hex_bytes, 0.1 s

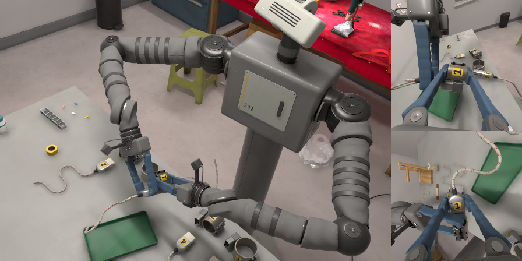R -67 971 740, 33 71 -62, -68 64 36, 39. L -27 977 792, -71 38 60, 71 41 57, 38. Camera 1956, 6 69 72, 100 -8 0

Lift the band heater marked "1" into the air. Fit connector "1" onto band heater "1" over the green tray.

7D68058168077EF809C4C8027D47F981580383CC4A
